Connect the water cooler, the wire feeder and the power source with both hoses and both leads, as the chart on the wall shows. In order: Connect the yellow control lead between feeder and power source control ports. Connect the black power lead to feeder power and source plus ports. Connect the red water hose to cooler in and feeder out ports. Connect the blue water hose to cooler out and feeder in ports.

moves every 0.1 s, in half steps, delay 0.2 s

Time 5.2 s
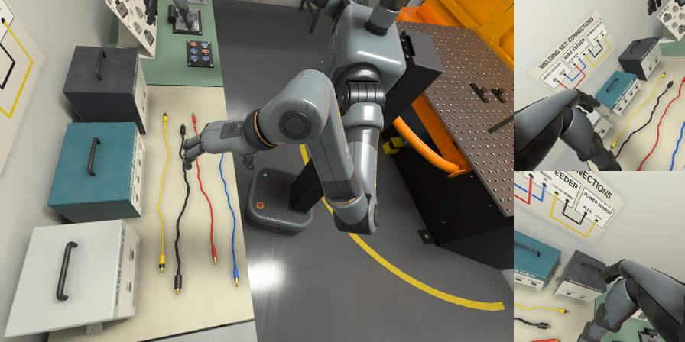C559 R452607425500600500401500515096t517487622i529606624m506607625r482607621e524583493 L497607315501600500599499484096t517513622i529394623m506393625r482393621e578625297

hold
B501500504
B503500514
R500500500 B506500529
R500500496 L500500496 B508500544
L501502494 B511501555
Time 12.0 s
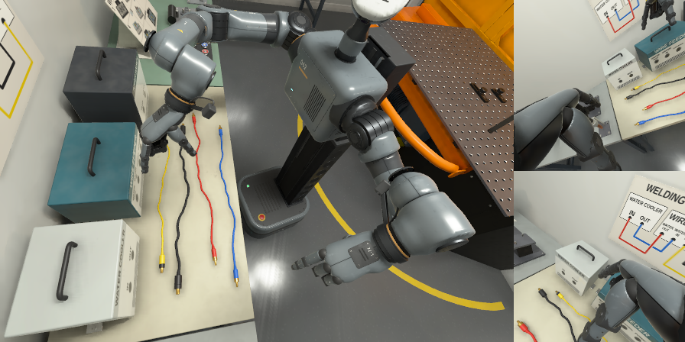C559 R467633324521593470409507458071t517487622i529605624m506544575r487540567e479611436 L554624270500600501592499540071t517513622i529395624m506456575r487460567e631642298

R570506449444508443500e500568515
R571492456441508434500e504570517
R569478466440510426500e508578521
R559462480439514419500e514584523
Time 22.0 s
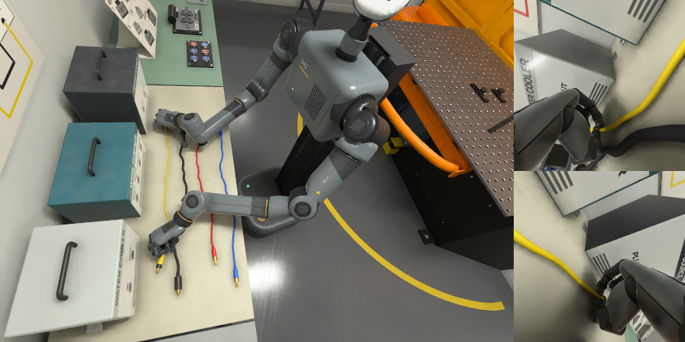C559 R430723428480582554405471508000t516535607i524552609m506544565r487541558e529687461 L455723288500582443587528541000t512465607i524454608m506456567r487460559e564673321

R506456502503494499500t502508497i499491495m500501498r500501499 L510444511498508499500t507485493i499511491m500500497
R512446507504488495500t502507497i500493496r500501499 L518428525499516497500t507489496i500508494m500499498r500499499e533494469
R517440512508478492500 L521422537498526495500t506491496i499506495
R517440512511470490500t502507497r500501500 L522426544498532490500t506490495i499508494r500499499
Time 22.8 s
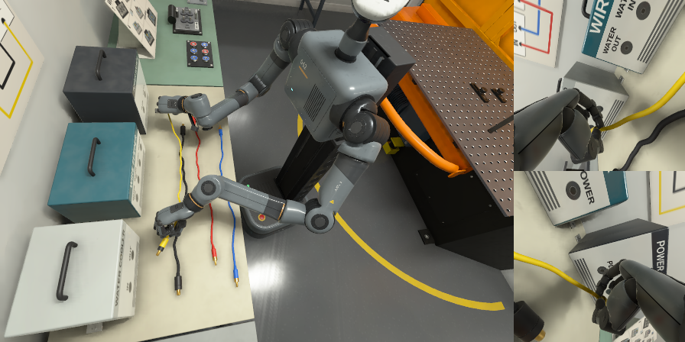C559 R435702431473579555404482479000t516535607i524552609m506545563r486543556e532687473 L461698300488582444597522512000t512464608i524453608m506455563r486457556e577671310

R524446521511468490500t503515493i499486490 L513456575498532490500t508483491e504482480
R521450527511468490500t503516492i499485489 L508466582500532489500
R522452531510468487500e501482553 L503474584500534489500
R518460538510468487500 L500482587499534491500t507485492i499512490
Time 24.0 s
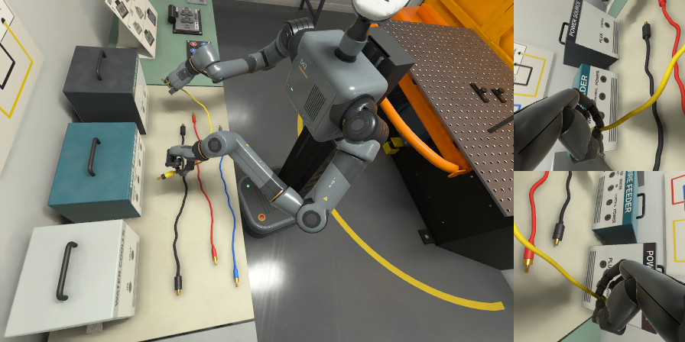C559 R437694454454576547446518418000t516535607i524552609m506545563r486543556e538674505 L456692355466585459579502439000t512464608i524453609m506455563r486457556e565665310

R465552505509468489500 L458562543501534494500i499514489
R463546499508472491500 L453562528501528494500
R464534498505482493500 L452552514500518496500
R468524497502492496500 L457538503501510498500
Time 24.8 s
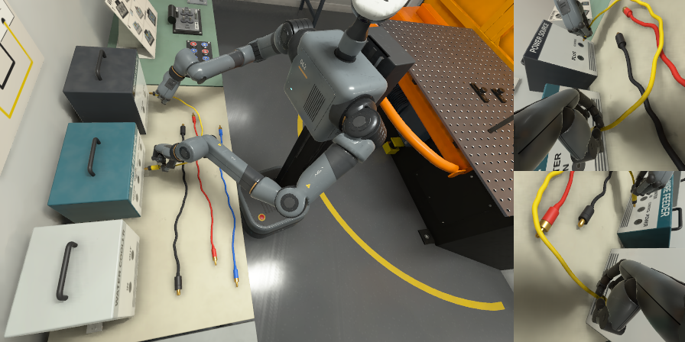C559 R425708454451577541469528409000t516535607i524552609m506545563r486543556e527669506 L441709365462587469561498421000t512464608i524453609m506455563r486457556e551662319

Rt502508497 Lt506492496i499507495
hold
R500500500500498500500
R498498499500492500500 L500496504498500506500
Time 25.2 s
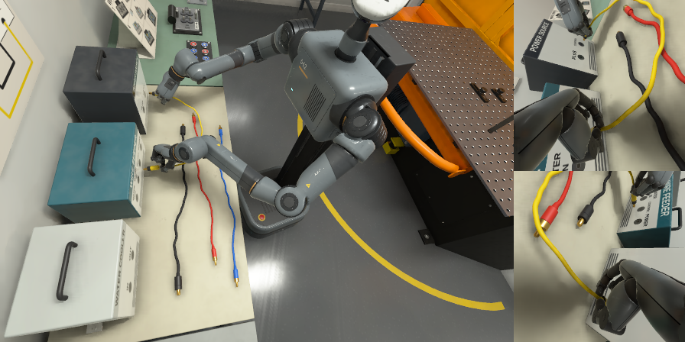C559 R425708453450577541469528409000t516535608i524552610m506545563r486543556e527669506 L441709365462587469561498421000t512464608i524453609m506455563r486457556e551662319

R498496499499486502500 L501492509496500514500
R496494498499480502500 L501490513497500523500
R494492498499476502500 L500488515497500527500
R494494498499478502500 L498488514497500523500t506491496i499508494
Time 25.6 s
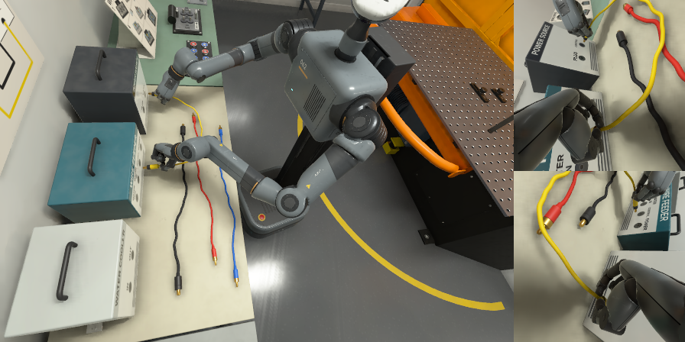C559 R424707453446576536477528407000t516535608i524552610m506545563r486543556e527667508 L440708366454583467562502421000t512464608i524453609m506455563r486457556e554665319

R494498498499484502500 L498490510497500516500
R496498500499492502500 L498496504498500510500i500507494
R498498499
hold
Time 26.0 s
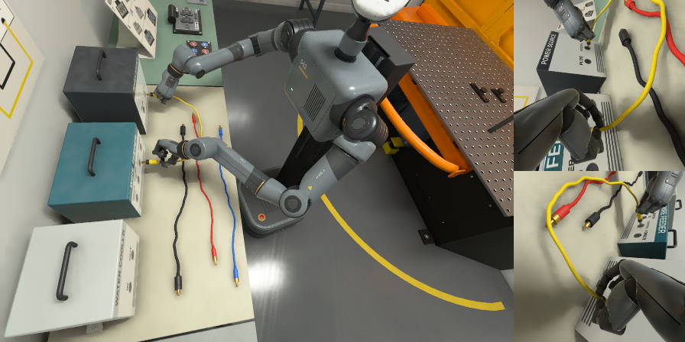C559 R423706452441576529488527404000t516535608i524552610m506545563r486543556e526664510 L440706368444575465561509421000t512464608i524453609m506455563r486457556e557669322

Lt506492496
hold
L498500499499500497500
R498500499501502498500 L497500497499498497500
R494500498 L493500497501498498500
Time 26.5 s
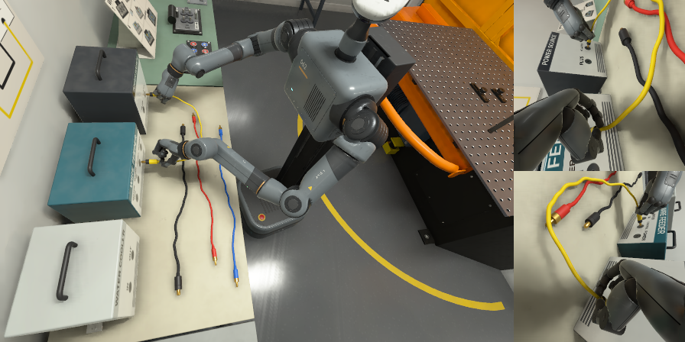C559 R423706452441576528488527404000t516535608i524552610m506545563r486543556e526664510 L439706368445575465561508421000t512464608i524453609m506455563r486457556e557669322

R490500498 L490500498
R488500497 L488498497
R488498497 L488498497
R490498498 L488500497
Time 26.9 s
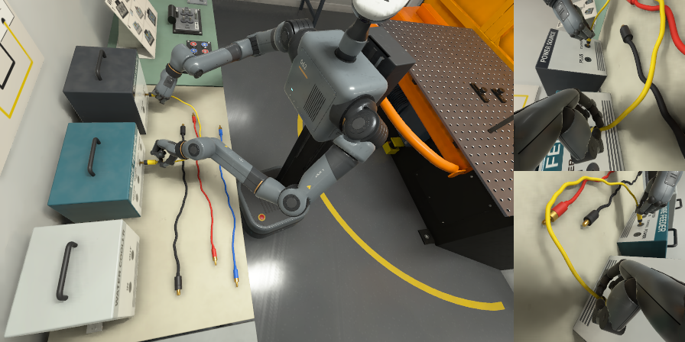C559 R421707452442576529488527405000t516535608i524552610m506545563r486543556e524664509 L437706367446576465562508422000t512464608i524453609m506455563r486457556e555669322

R487500499t502509496i499491494 L488500497t506489495i499509493
R484502497t502511495i499489493 L485500496t506487494i499510492
R482502497t502513494i499488492 L482502497t507486493i499511491
R484500497t503514493i499487491 L482500497t507484492i499513490
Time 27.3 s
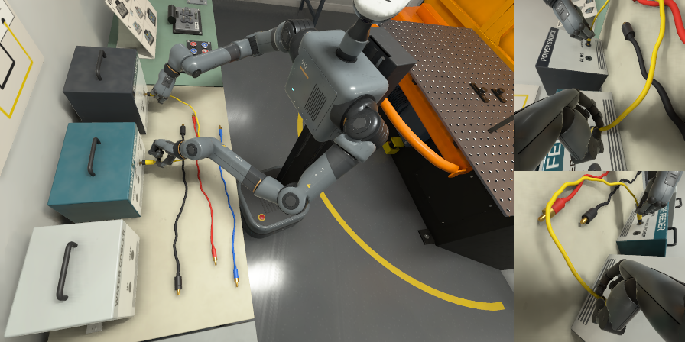C559 R420706452442576529488527405000t516535607i524552609m506545563r486543556e522664508 L436706367446576465562508422000t512464608i524453608m506455563r486457556e554668323

R481500498t503516492i499485489 L481498494t507483491i499514489
R477502497 L477502492
R474502495 L473502493
R469502496i499485490 L471502492
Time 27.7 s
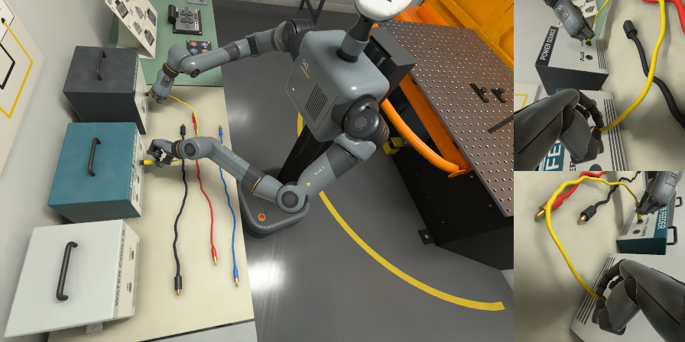C559 R419706451442576529488527405000t517535607i524552609m506545563r486543556e521664507 L435706367446576465562508422000t512465608i524454608m506455563r486457556e552667324

R471502496 L475502493
L475500492
hold
hold
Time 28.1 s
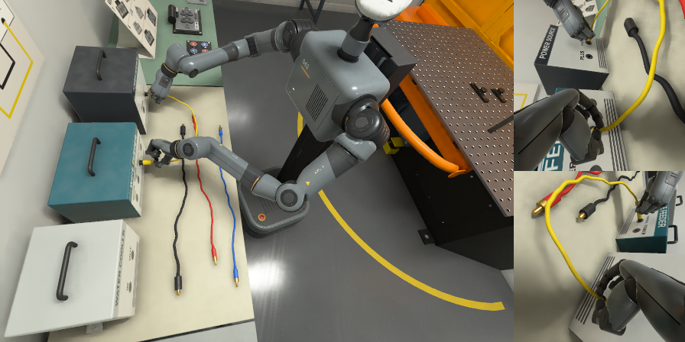C559 R418706451442576529488527405000t517535607i524551609m506545563r486543556e520664506 L434706367446576465562508422000t512465607i524454608m506455563r486457556e551667324

R486500498 L487502494
R496500500 L497502497
R502500501 L505502498
R508500501 L512502498
Lt507484492i499511490
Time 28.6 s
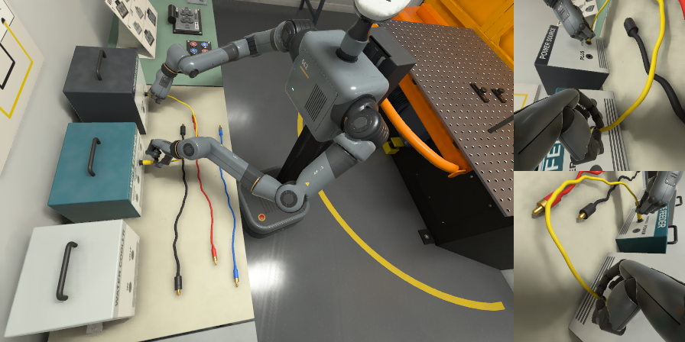C559 R418706451442576529488527405000t516535607i524551609m506545563r486543556e521664507 L434706367445576465562508422000t512465608i524454608m506455563r486457556e553668323

Rt503515494i499487491 L508500501t507484491i499513489
Rt503513494i499488492 Lt507483491i499514488
R506498502t502511495i499490493 L507500505
Rt503513494i499488492
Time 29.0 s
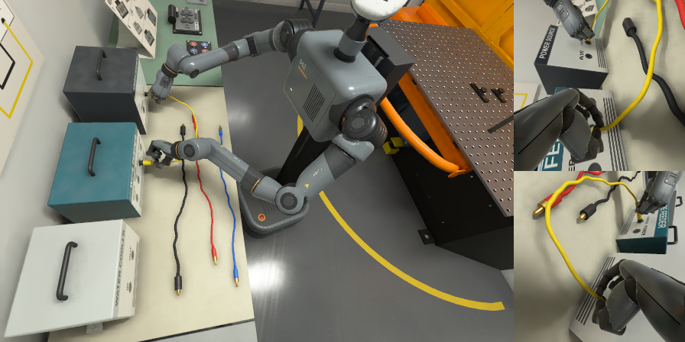C559 R418707451442576529488527405000t516535608i524552610m506545563r486543556e521664508 L435706366445576464562508422000t512463608i524453609m506455563r486457556e554668323

Rt503514493i499487490 Li499514488
R504500502t502510495i499491493m500499502r500499502 L506498502t507488493i500509491m500501502r500500502
R500500500t501501498i500503497m500499507r500498506 L502498501t506499497i501495497m500501506r500501505
Rt501492500i501513499m500500508 L501498503t504509499i502483500m500500508r500502509
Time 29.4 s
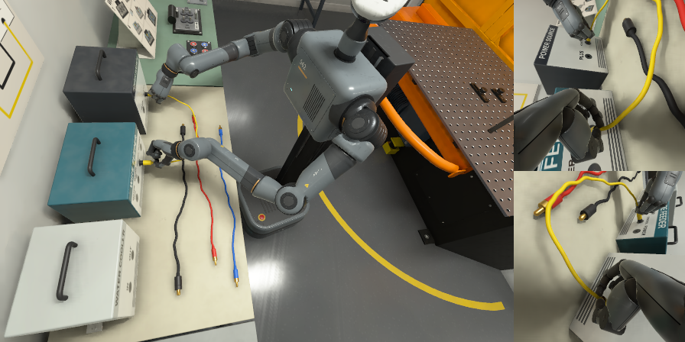C559 R418707451442576529488527405000t516535608i524552610m506545563r486543556e521664508 L435706367446576464562508422000t512463608i524453609m506455563r486457556e554668323

Rt501490501i501515500m500501507r500498507 Lt503512500i502481501m500499507r500502508
Rt501490501i501512501m500500506r500499505 L504500502t503513501i502485501m500500506
R499498497t500496500i500505500 Lt502506501i501494501
Rt500499500i500501500r500500502 L501500498t501501500i500499500r500500501
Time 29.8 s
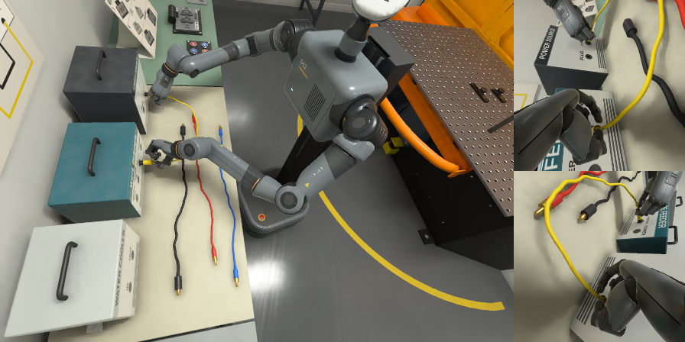C559 R418707452442576529488527405011t517528607i526565609m506545572r487540564e521664508 L435706367446576465562508422010t516472607i526435609m506455572r487460565e553668323

Rt500498500i500502500 Lt500501500i500499500
R503494499 L502488501e498492490
R503484497 L506472502
R509470495499502502500 L514454493500496500500
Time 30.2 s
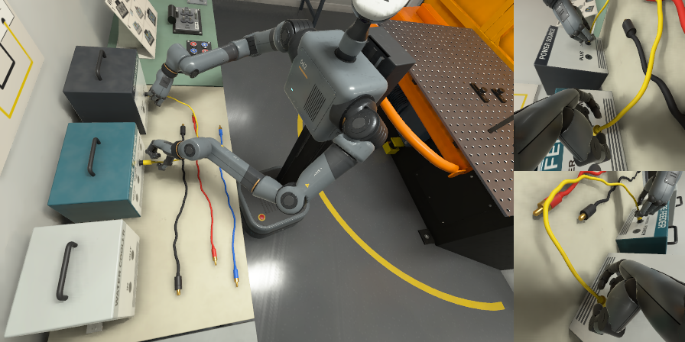C559 R418706451442576529488527405015t517524607i526569609m506544575r487540567e521664508 L435706367446576465562508422015t518476608i526432609m506456575r487460567e553667323

R513460490499504502500 L527446479502492501500
R521460487497514503500e512510497 L537454459503484503500
R526462485492526508500 L542468442505474504500
R534468482489532510500 L542482433505472504500
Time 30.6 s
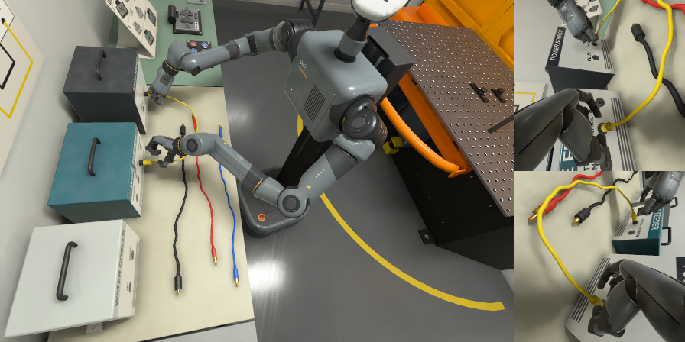C559 R420700450442576530485527405017t517523607i526570609m506544575r487540567e522664508 L439696364446576463565509424017t517476608i526431609m506456575r487460567e557666317

R537476481489534510500 L538490431505472504500
R535484478489534510500 L533496429505472504500
R537492475490534509500 L531498428505472504500
R537496470490534509500 L528500429505472504500
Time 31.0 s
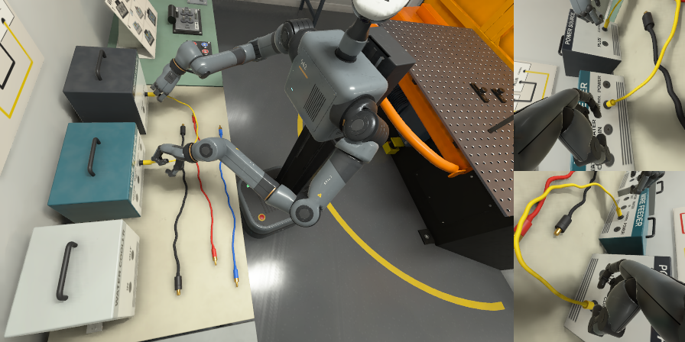C559 R428693446445574538461517409017t517523607i526570609m506544575r487540567e529671504 L448692349453576455579514440017t517476608i526431609m506456575r487460567e568670314

R535498469489534510500 L526502429505472504500
R531500468489534510500 L526502429505472504500
R530502465490534509500 L524502428503472503500
R528502464492534509500 L523502427503472503500
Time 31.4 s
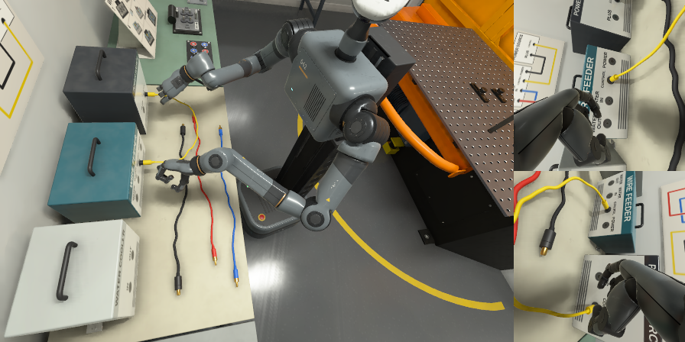C559 R436693440450574545438506421017t517523607i526570609m506544575r487540567e535680495 L454693333460577449589519458017t517476608i526431609m506456575r487460567e577673313

R527504464491534511500 L523504427505472504500e524502495
R527506464489534510500 L523506427505472504500
R527508464490534509500 L521508426505472504500
R525512463490534509500 L521510426503472503500
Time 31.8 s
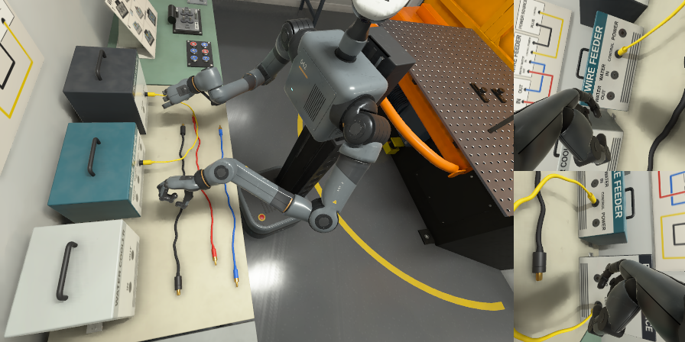C559 R442693433457575550420495440017t517523607i526570609m506544575r487540567e539686483 L460693317469577445595522478017t517476608i526431609m506456575r487460567e582674313

R525514463489534510500 L520510428503474503500
R524516465489534510500 L522512429505474504500
R522518464490534509500 L522512429505472504500
R521522466490534509500e488504462 L520518428505472504500
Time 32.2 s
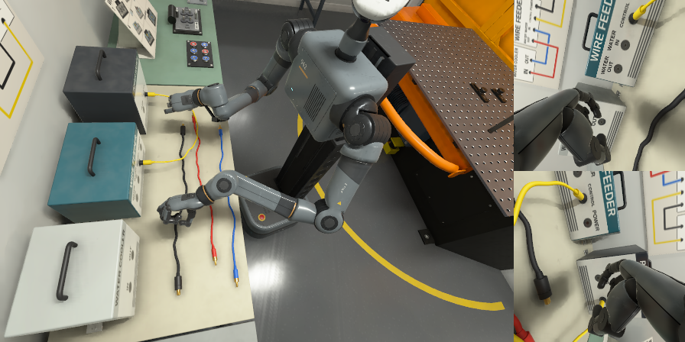C559 R448696425465577554408485463017t517523607i526570609m506544575r487540567e541689472 L465696301479579442597525499017t517476608i526431609m506456575r487460567e586676314

R521526467490534509500e472498479 L519522430505472504500
R518530473490534509500e469496482 L518526432505472504500
R517534475490534509500e482498471 L519528434503474503500
R516536478490528509500e498502464 L519534441503478503500
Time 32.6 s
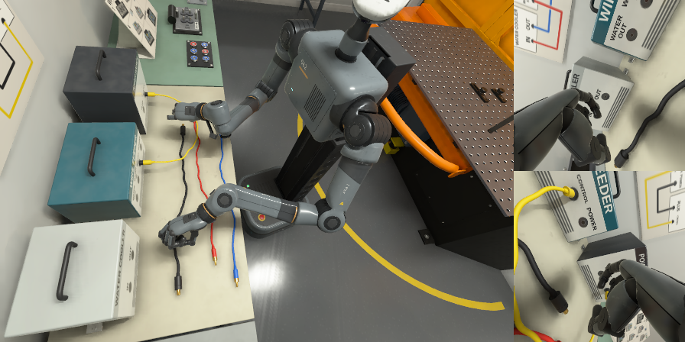C559 R453701418474579556403476489017t517523607i526570609m506544575r487540567e537689465 L470700286489581442594528520017t517476608i526431609m506456575r487460567e587677315

R512532483493522506500 L517536451503482503500
R509526489497514503500 L513532464502488501500
R505518493497506501500 L507524479
R503510499 L502512490
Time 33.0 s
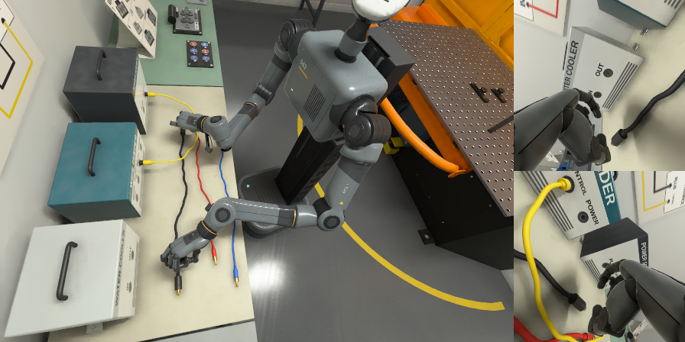C559 R456708414481581555405471510017t517523607i526570609m506544575r487540567e537690459 L474708273496582443589529535017t517476608i526431609m506456575r487460567e587678316

R502504501 L502504496
R500500500500500500500
L502500501
L500500500
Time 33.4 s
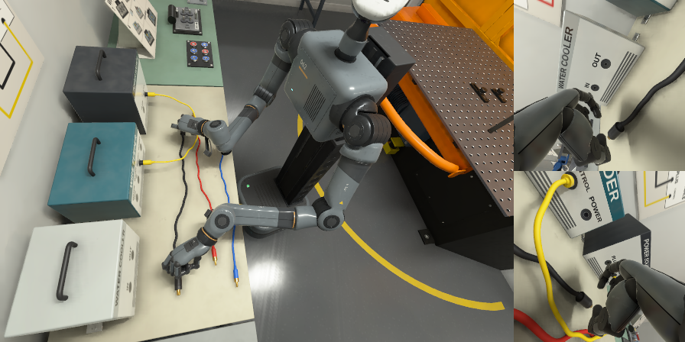C559 R456710413481582555405471511017t517523607i526570609m506544575r487540567e538690458 L475710272497582443589529536017t517476608i526431609m506456575r487460567e587678316

R494508499 L492508499500496500500
R483518499 L485520496500494500500
R478532499 L480536496500492500500e470500509
R480546500 L480546496499490502500e468500513
R488546502 L486546496499492502500
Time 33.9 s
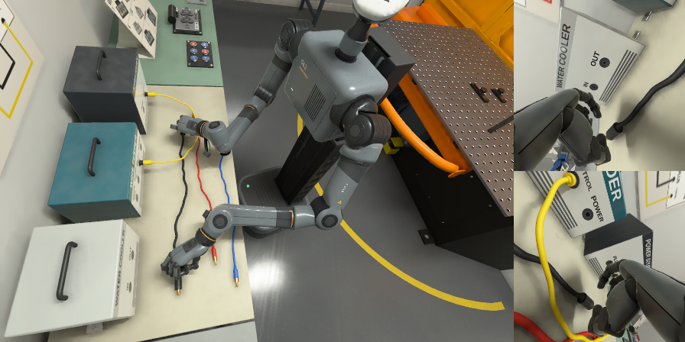C559 R454713413481582555405471512017t517523607i526570609m506544575r487540567e536690458 L473713271499582443588529539017t517476608i526431609m506456575r487460567e583678318

R496536500 L494538499500496500500
R500526500 L500528500
R502518501e492498508 L500518500
R502512501e490498509 L500510500
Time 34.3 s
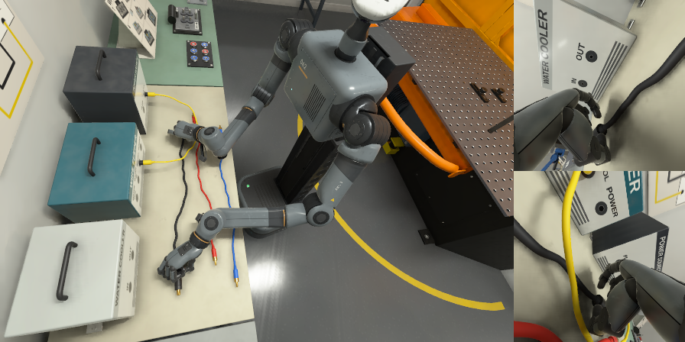C559 R452722413482581555405471512017t517523607i526570609m506544575r487540567e536689457 L471722270502582442585529543017t517476608i526431609m506456575r487460567e579678320

hold
L501508498
Rt502502501i500496500 Lt501497501i499504500
R498508504500500500500t502503501i500495500 Lt501496501
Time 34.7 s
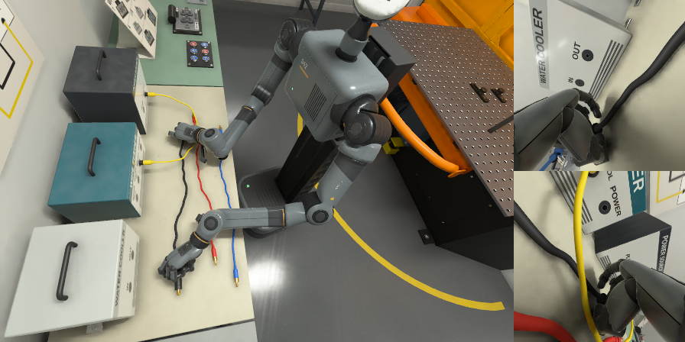C559 R452722413482582555405471512015t516525606i526570609m506544575r487540567e535689458 L471723271501582442585529543016t516476607i526431609m506456575r487460567e578678320

Ri500495500 Li499505500
Ri500495500 Lt501497500i499505500
Rt502502501i500495500 Li499505500
Ri500495500 Lt501498500i499505500
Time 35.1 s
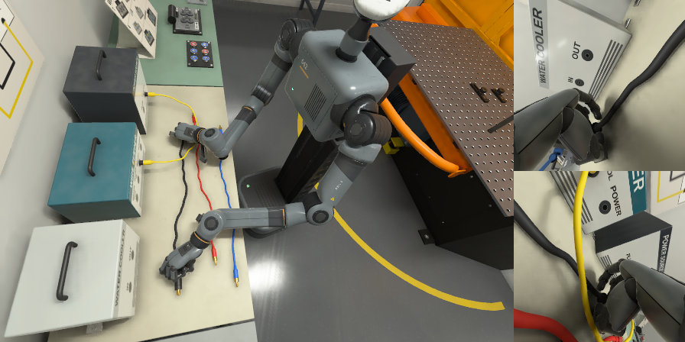C559 R452723413482582554405471512010t516528607i526564609m506544575r487540567e535689458 L471723271501582443585529543010t516472607i526436609m506456575r487460567e578678320

Rt502502501i500495500 Lt501498500i499505500
Rt501503501i499495500 Lt501497500i499505500
Ri499495500 Lt501497501i499505500
Rt501503501i499495500 Lt501497501i499505500
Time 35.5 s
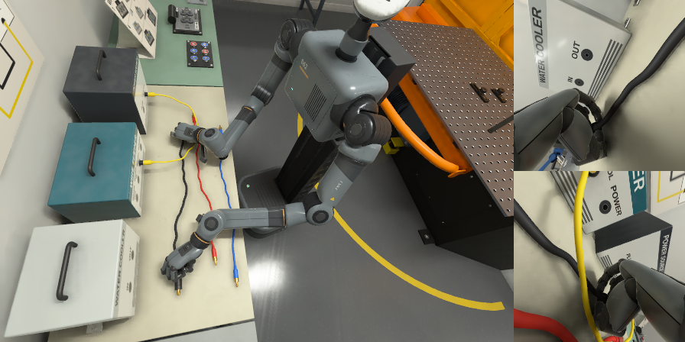C559 R452723413482582554405471512005t516530607i525558609m506544575r487540567e535689458 L471724271501582443585529543004t516470607i525442609m506456575r487460567e578678320

Rt502503501i500495500 Lt501496501i500500499
Rt502500500i500498499 Lt502499499i500502498
Rt502507497i499492495m500500498r500500498 Lt502493497i499508495m500500498r500500498
Rt503513494i499487491m500500497r500500497 Lt503488494i499514492m500500497r500500497
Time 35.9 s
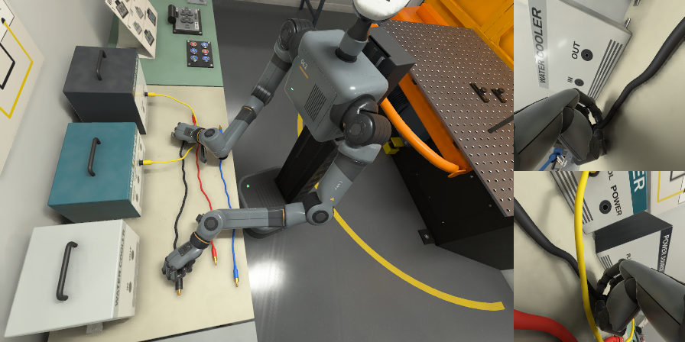C559 R452723413482582554405471512001t516532607i525555610m506544575r487540567e535689458 L471724271501582442585529543001t516467608i525444610m506456575r487460567e578678320

Rt504516493i499485490m500500497 Lt503485493i499516490m500500497
Rm500500497r500500497 Lm500500497r500500497
Rm500500497r500500497 Li499515491m500500497r500500497
Rm500500497r500500497 Lm500500497r500500497
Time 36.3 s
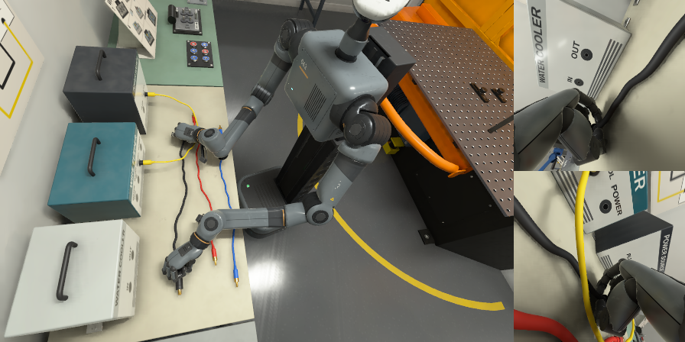C559 R452723413482582554405471512000t516534606i524553608m506544572r487540564e535689458 L471724270501582442585529543000t517467607i525446609m506456572r487460564e578678320

Rm500500497r500500497 Lm500500497r500500497
R497500501m500500497r500500497 L500498500m500500497r500500497
R497496501 L499484502m500500497
R497488501m500500497r500501498 L499464506t503486494i499514491m500500497r500499498
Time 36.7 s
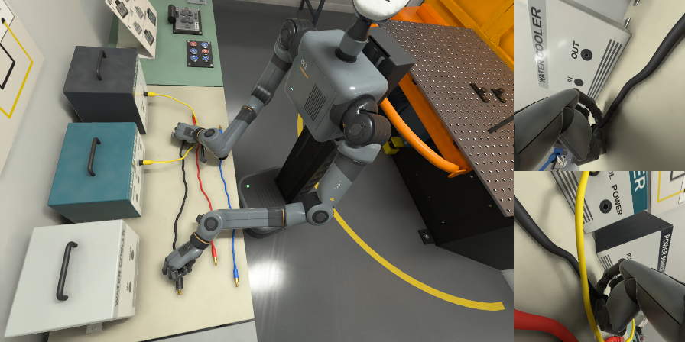C559 R452723413482582554405471512000t516534606i524553608m506544567r487540560e535689458 L471724271501582443586529543000t517467607i525446609m506456567r487460560e579678320

R499478502t503511496i499488493m500500497r500501498 L500442515498504499500t502490496i499510494m500500497r500499498
R501470503503496499500t502507498i499492496 L501428529497512497500t501493498i499508496m500499498
R501464503504488495500i499493496m500501498r500501499 L498420545497520492500t501492497i499509495r500499499
R499462502507478494500i499492496m500501499 L497422558498526490500t502490496i499511494e517488477
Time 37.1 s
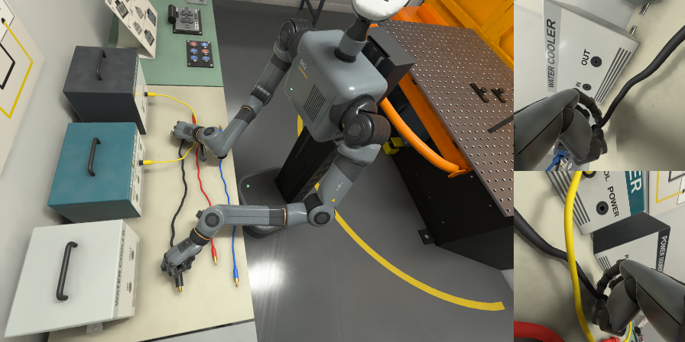C559 R452719413481582555405471510000t516533607i524553609m506544564r487541557e535689459 L470713274500581442588528539000t517467607i525446609m506455564r487459557e581678319

R497464503509472493500t502509497i499491495r500502499 L495428567496530489500t502488494i499513492r500499499
R496466505510468491500t503511496i499489493 L494436574496532489500t502486494i499514491
R495466507509466489500t503513495i499487492 L493442577496530489500t503485493i499515490
R494464508509466489500t503514494i499486491 L490450583496530489500t503484492
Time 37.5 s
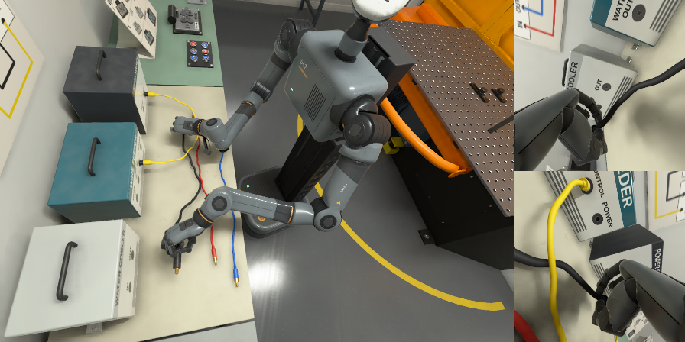C559 R451711414475579556403477490000t516533607i524554610m506545563r486543556e534689465 L469697287492580440596523518000t517467607i525446609m506455563r486458556e584676314

R494466513511468490500t503515493i499485490 L491458587496530489500
R494468515511468490500t504516492i499484489 L490466589498530490500i499516490
R493470517509468489500 L489472591498530490500
R493472521508468491500e489484550 L488478593498532490500e476490496
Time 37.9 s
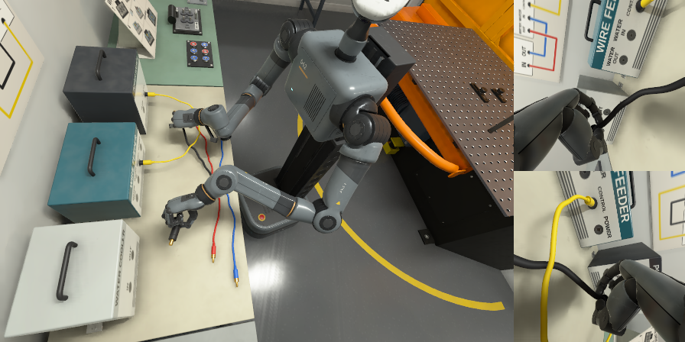C559 R449704416467577555408486464000t516534607i524553610m506545563r486543556e533687474 L467688306484579440599516495000t517467607i525446609m506455563r486458556e582674313

R493478525510468491500 L488484595496532489500e471490496
R494484530511468490500 L488490595496530489500e468492504
R495490533509468489500 L487494597498530490500
R495494533509466489500 L484498598498530490500
